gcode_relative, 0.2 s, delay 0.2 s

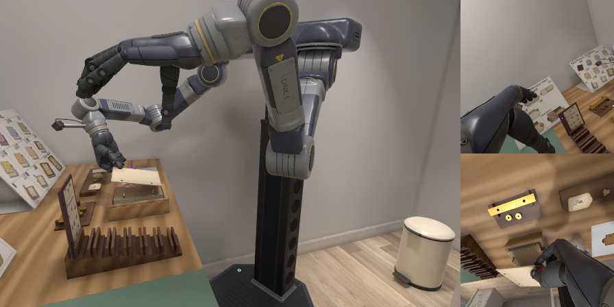R 478 -196 122, -17 94 -30, -3 -31 -95, 0, tips 15 41 124, 18 53 125, 6 45 63, -10 43 56, -22 42 51. L 599 177 338, 20 -45 -87, -73 52 -44, 96, tips 15 12 123, 21 -106 124, 4 -106 125, -13 -107 122, -28 -104 102. Base. Camera 781 568 371, -69 -67 -25, -70 71 2

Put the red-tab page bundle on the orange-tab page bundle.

T1 G91 G1 X-0.2 Y-1.8 Z-4.6 A0.7 B1.7 C-0.3 S0.0
